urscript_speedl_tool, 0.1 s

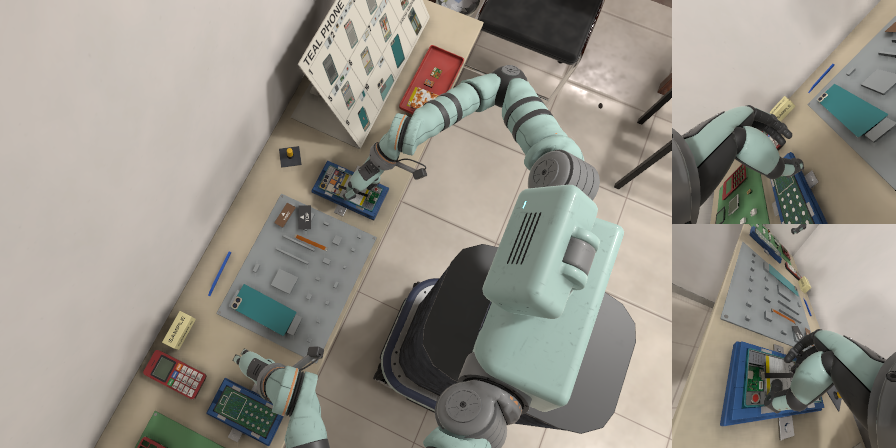R 55 1231 453, -5 100 -3, -86 -6 -51, 18, tips 13 18 91, 14 61 92, 6 36 62. L -151 1137 59, 0 100 0, 91 0 -42, 30, tips 12 -18 104, 20 -61 105, 5 -61 105. Base. Camera 1257, 0 96 29, 100 0 0

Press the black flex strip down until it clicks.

speedl(in_tool([-0.013, 0.003, -0.003, 0.06, -0.03, 0.69]), a=5) # right
rq_move(199) # right
set_thumb([0.000, 0.000, 0.000]) # right
set_index([0.000, 0.000, 0.000]) # right
set_middle([0.000, 0.000, 0.000]) # right
speedl(in_tool([0.000, 0.000, 0.000, 0.00, 0.00, 0.00]), a=5) # left
rq_move(158) # left
set_thumb([0.000, 0.000, 0.000]) # left
set_index([0.000, 0.000, 0.000]) # left
set_middle([0.000, 0.000, 0.000]) # left
set_base([0.000, 0.000, 0.00])
